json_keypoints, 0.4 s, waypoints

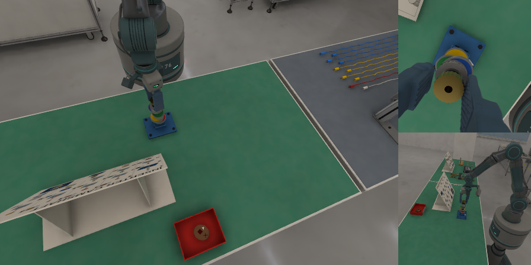R 408 -224 170, -1 1 -100, -99 12 1, 39. Base. Camera 828 -401 746, -33 34 -88, 62 78 7
{"arm": {"points": [408.9, -224.5, 290.3, 437.3, -227.5, 170.2, 379.0, -220.2, 170.5]}, "base": [0.0, 0.0, 0.000]}

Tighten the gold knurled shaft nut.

{"arm": {"points": [409.6, -224.9, 289.9, 418.7, -225.2, 169.9, 398.9, -223.0, 170.0]}, "base": [0.2, 0.0, 0.000]}
